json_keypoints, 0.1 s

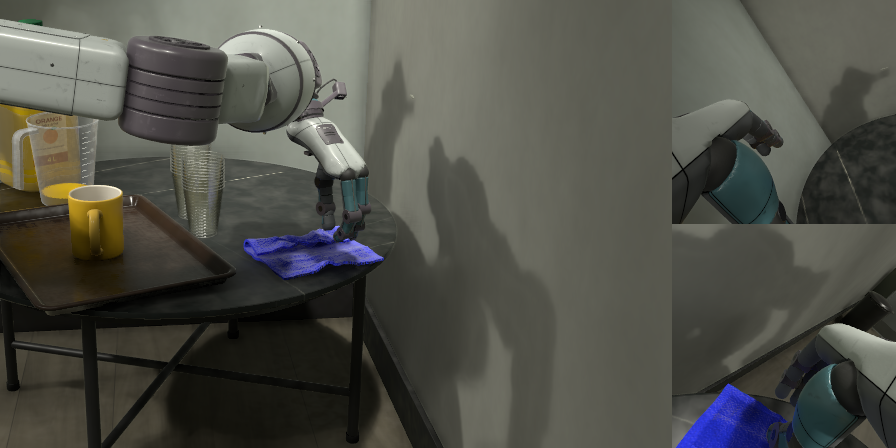R 901 -429 471, 1 0 -100, -16 -99 0, 30, tips 21 32 153, 30 83 155, 6 83 154. L 790 100 855, 14 0 -99, -99 0 -14, 119, tips 21 14 152, 30 -130 154, 6 -130 154. Camera -138 -1476 1001, 66 67 -34, 72 -69 4
{"right": {"points": [899.7, -429.0, 590.9, 905.1, -404.7, 470.9, 897.2, -454.2, 470.9], "thumb": [21.2, 32.5, 153.1], "index": [29.9, 82.8, 154.7], "middle": [5.8, 83.2, 154.4]}, "left": {"points": [773.1, 100.3, 974.1, 721.1, 99.9, 845.5, 858.7, 100.4, 865.1], "thumb": [21.4, 13.5, 151.9], "index": [29.9, -129.6, 153.6], "middle": [5.8, -130.1, 154.5]}}

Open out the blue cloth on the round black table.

{"right": {"points": [897.0, -421.3, 588.9, 902.7, -396.7, 468.9, 894.3, -446.7, 469.0], "thumb": [21.4, 32.1, 153.9], "index": [30.3, 82.7, 155.4], "middle": [5.8, 82.9, 154.5]}, "left": {"points": [773.1, 100.2, 974.0, 721.1, 99.8, 845.5, 858.7, 100.2, 865.0]}}
